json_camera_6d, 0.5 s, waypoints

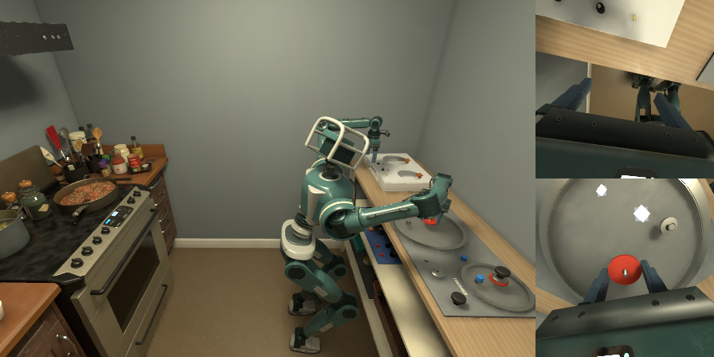R 763 193 1281, 2 88 48, -79 -28 55, 55. L 613 -131 1626, 2 88 47, -4 47 -88, 110. Base. Camera 857, -2 -88 -47
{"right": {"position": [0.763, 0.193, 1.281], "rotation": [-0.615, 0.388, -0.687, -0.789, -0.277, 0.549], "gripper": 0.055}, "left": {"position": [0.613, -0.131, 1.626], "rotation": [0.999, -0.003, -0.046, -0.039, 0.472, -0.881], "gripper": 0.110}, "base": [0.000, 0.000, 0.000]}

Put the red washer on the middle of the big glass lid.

{"right": {"position": [0.763, 0.199, 1.285], "rotation": [-0.608, 0.391, -0.691, -0.794, -0.273, 0.544], "gripper": 0.069}, "left": {"position": [0.613, -0.131, 1.626], "rotation": [0.999, -0.004, -0.045, -0.038, 0.472, -0.881], "gripper": 0.110}, "base": [0.000, 0.000, 0.000]}
